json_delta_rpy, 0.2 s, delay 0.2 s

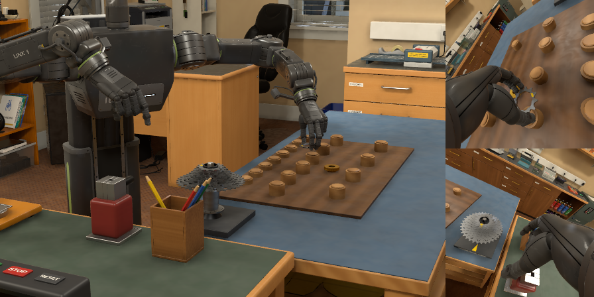R 575 -208 247, -11 27 -96, 92 39 0, 48, tips 12 -2 105, 12 80 105, 5 37 62, -8 34 55, -18 32 50. L 413 393 70, 2 0 -100, -97 24 -2, 48, tips 12 -8 105, 20 -69 105, 5 -68 105, -9 -34 52, -18 -34 47. Base. Camera 1859 -798 557, -82 52 -26, 53 84 -1

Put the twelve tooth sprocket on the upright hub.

{"left": {"position": {"x": 19.1, "y": -41.0, "z": 9.9}, "rotation": {"roll": 0.1, "pitch": -0.1, "yaw": -3.4}, "grip": 0.41}}
